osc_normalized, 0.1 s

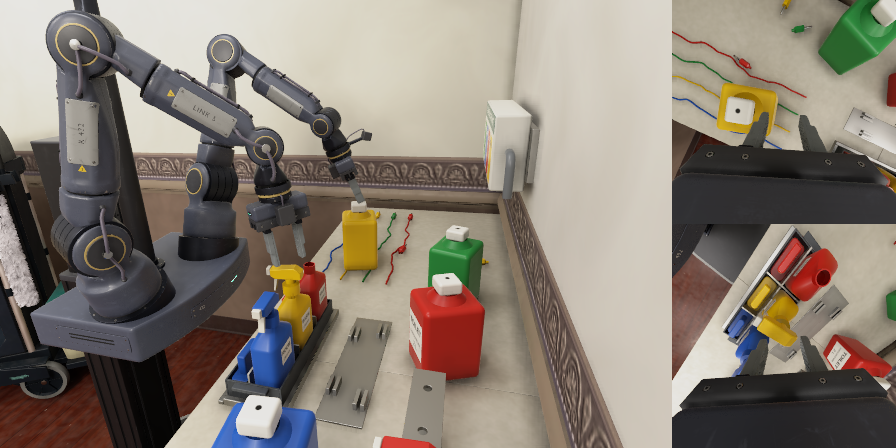R 386 -52 244, 12 1 -99, 69 72 9, 46. L 437 343 253, 35 13 -93, 35 -94 0, 43. Base. Camera 707 -747 593, -28 89 -35, 96 28 -4

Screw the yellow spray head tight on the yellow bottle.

[0.003, -0.001, -0.008, -0.023, 0.041, 0.313, 0.16, 0.000, 0.000, 0.000, 0.000, 0.000, 0.000, 0.22, 0.000, 0.000, 0.000]
